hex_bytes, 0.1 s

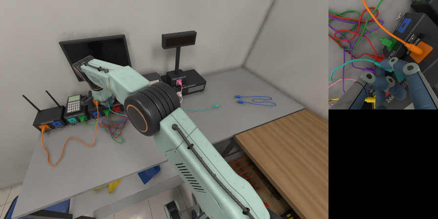R -307 489 498, -8 97 24, -35 -25 90, 16, tips 0 28 102, 10 -2 144, -10 -2 143. Base. Head -21 47. Camera 603, 0 73 68, 100 0 0

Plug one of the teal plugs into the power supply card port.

80F821805800800800DA9800800800800800800800800800800800800800800
